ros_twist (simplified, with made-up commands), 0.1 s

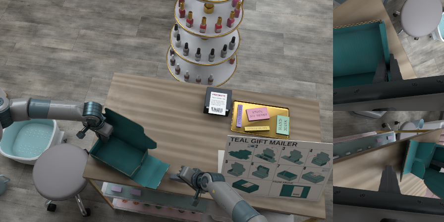R 539 -215 23, 6 62 -79, 8 78 62, 0. L 574 147 17, -3 0 -100, 10 100 0, 9. Base. Camera 192 -352 1339, 42 20 -88, 40 -92 -1

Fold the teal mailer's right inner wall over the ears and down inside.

right_twist: {linear: {x: -0.001, y: 0.050, z: -0.005}, angular: {x: 0.09, y: 0.00, z: 0.00}}
right_gripper: {position: 0.000}
left_twist: {linear: {x: 0.000, y: 0.000, z: 0.000}, angular: {x: 0.00, y: 0.00, z: 0.00}}
left_gripper: {position: 0.000}
cmd_vel: {linear: {x: 0.000, y: 0.000}, angular: {z: 0.00}}
